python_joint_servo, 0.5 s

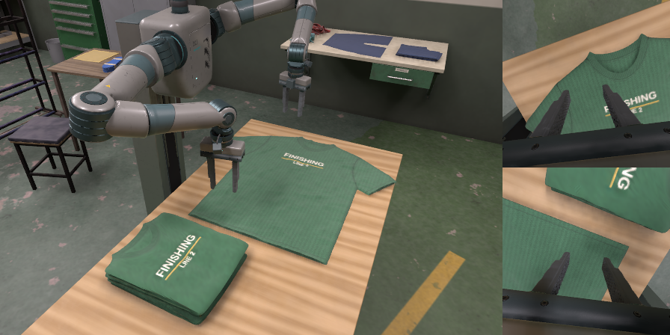R joints 105 85 -120 136 -100 79 -41, 369 -424 145, 0 0 -100, -100 -6 0, 63. L joints 109 33 -126 126 -91 61 -21, 474 160 155, 0 0 -100, 94 -33 0, 63. Torso joints 760. Base. Camera 720 -1303 872, -23 79 -57, 96 29 1
right.servo_j([1.831, 1.483, -2.091, 2.381, -1.745, 1.372, -0.721])
right.gripper.move(0.063)
left.servo_j([1.909, 0.580, -2.195, 2.205, -1.594, 1.062, -0.363])
left.gripper.move(0.063)
torso.move(0.760)
base.move(0.000, 0.000, 0.000)

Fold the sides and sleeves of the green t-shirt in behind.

right.servo_j([1.764, 1.526, -2.142, 2.371, -1.848, 1.302, -0.539])
right.gripper.move(0.060)
left.servo_j([1.789, 0.597, -2.198, 2.260, -1.759, 1.071, -0.079])
left.gripper.move(0.060)
